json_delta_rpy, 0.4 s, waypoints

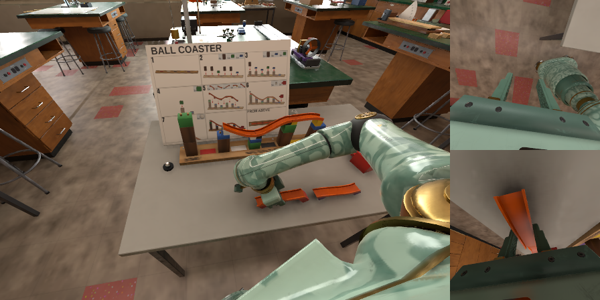R 311 -343 797, -21 -54 -82, 93 -36 -1, 32. L 396 333 961, 1 -1 -100, -43 -90 0, 50. Base. Head -29 46. Camera 153 -39 1332, 60 -34 -72, -49 -87 0

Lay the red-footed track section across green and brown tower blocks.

{"right": {"position": {"x": 48.0, "y": 17.6, "z": 83.2}, "rotation": {"roll": 6.4, "pitch": -2.8, "yaw": 0.1}, "grip": 0.18}, "left": {"position": {"x": 0.1, "y": 0.0, "z": 0.0}}, "base": {"forward": -0.1, "left": 0.2, "turn_left": 0.0}}
